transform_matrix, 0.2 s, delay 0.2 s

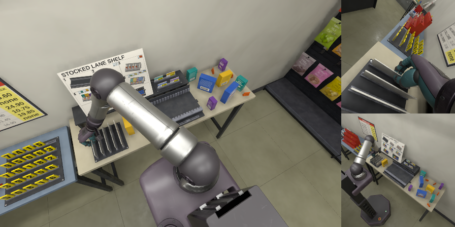R 503 366 26, 0 0 -100, 3 100 0, 0, tips 15 40 124, 24 54 125, 6 54 125, -10 40 64, -21 39 57. Base. Camera 3 124 900, 45 -24 -86, -47 -88 0
matrix: -0.999 0.034 0.003 0.503 0.034 0.999 -0.005 0.366 -0.003 -0.005 -1.000 0.026; gripper: 0.000; thumb: 0.015 0.040 0.124; index: 0.024 0.054 0.125; middle: 0.006 0.054 0.125; ring: -0.010 0.040 0.064; little: -0.021 0.039 0.057
base: 0.000 0.000 0.000

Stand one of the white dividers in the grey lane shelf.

matrix: -0.999 0.035 0.003 0.503 0.035 0.999 -0.005 0.367 -0.003 -0.004 -1.000 0.034; thumb: 0.016 0.051 0.120; index: 0.022 0.047 0.123; middle: 0.005 0.048 0.122; ring: -0.010 0.040 0.059; little: -0.021 0.040 0.053
